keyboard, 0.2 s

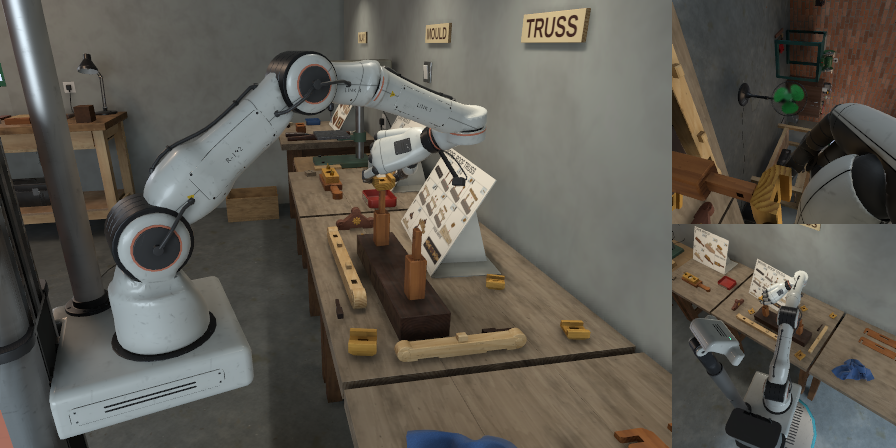R 118 340 1218, -12 58 81, -99 0 -15, 31, tips 20 31 176, 21 102 178, 9 64 89, -14 61 80, -31 59 72. Base. Camera 592, -1 36 93, 100 2 0

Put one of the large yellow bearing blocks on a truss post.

> f3 x15
